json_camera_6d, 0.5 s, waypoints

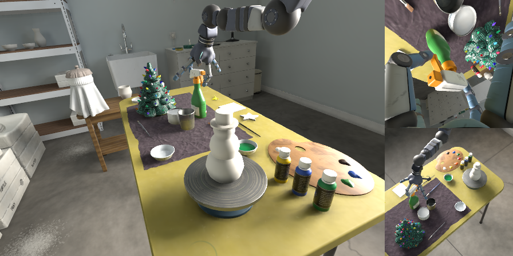R 23 -225 905, -18 68 71, -52 -68 52, 90, tips 0 -53 146, 114 0 129, 0 53 146, -114 0 129. Camera 1153, -8 -89 -45
{"arm": {"position": [0.023, -0.225, 0.905], "rotation": [-0.832, 0.281, -0.478, -0.525, -0.677, 0.516], "gripper": 0.090, "thumb": [0.000, -0.053, 0.146], "index": [0.114, 0.000, 0.129], "middle": [0.000, 0.053, 0.146], "ring": [-0.114, 0.000, 0.129]}}

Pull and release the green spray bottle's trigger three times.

{"arm": {"position": [0.021, -0.225, 0.910], "rotation": [-0.831, 0.289, -0.476, -0.515, -0.722, 0.462], "gripper": 0.066, "thumb": [0.000, -0.033, 0.143], "index": [0.109, 0.000, 0.133], "middle": [0.000, 0.025, 0.141], "ring": [-0.111, 0.000, 0.132]}}
